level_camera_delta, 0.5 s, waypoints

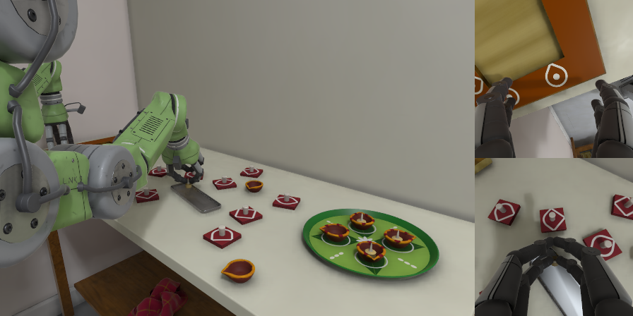R -140 321 858, 5 79 60, 100 0 -7, 0, tips 18 -6 146, 18 6 145, -18 11 147, -18 -9 147. L -567 293 1026, 2 100 4, 34 3 -94, 126, tips 18 74 147, 18 -74 147, -18 -74 147, -18 74 147. Base. Camera 360, 0 31 95, 100 1 0

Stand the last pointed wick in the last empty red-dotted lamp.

R517465500t500501499i500498499m500494497r500506497 L501500500500500500500 B500500500
